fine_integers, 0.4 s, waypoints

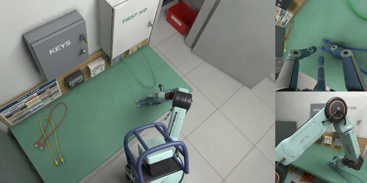R 376 -229 89, 54 55 -63, -40 -49 -77, 29, tips 0 -22 147, 20 12 146, -19 11 147. Base. Camera -25 466 1677, 28 -37 -89, -61 -78 13
37582,-22855,8887,-21469,8024,-4425,2867,0,-2225,14676,1951,1151,14635,-1915,1101,14671,0,0,0

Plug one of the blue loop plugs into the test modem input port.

36788,-21905,5585,-22457,5420,-2531,2873,0,-2288,14681,1972,1171,14644,-1931,1154,14620,14,-10,0
